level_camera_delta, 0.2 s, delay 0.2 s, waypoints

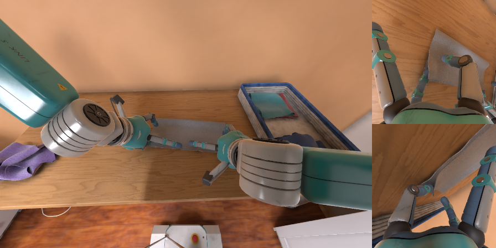R 114 329 216, 3 75 66, 5 -66 75, 28, tips 0 -12 123, 98 0 106, 0 30 123, -98 0 106. L -105 325 251, 26 79 56, 33 -61 72, 30, tips 0 30 123, 98 0 107, 0 -14 123, -99 0 106. Base. Head 0 48. Camera 354, 0 74 67, 100 0 0

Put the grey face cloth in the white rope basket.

R499484471500500500501i501500499m500500500r500500500 L485485470500500499499t500500500i500500500m500500500r499500499 B501500500 E500500
